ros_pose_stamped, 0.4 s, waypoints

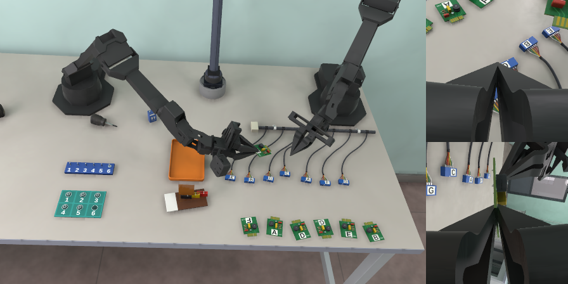R 399 116 130, -5 95 -30, -15 29 94, 0. L 378 236 102, 55 -55 -62, -69 -72 3, 0. Camera 1088 -57 967, -65 5 -76, 0 100 6
right_pose: {position: {x: 0.3993, y: 0.1162, z: 0.1299}, orientation: {x: -0.076, y: 0.804, z: 0.589, w: 0.024}}
right_gripper: {position: 0.0004}
left_pose: {position: {x: 0.3777, y: 0.2363, z: 0.1017}, orientation: {x: 0.839, y: -0.328, z: 0.397, w: 0.175}}
left_gripper: {position: 0.0000}

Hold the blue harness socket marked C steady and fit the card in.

right_pose: {position: {x: 0.3970, y: 0.1069, z: 0.1318}, orientation: {x: -0.078, y: 0.804, z: 0.590, w: 0.019}}
right_gripper: {position: 0.0006}
left_pose: {position: {x: 0.3800, y: 0.2370, z: 0.0971}, orientation: {x: 0.855, y: -0.302, z: 0.388, w: 0.167}}
left_gripper: {position: 0.0400}
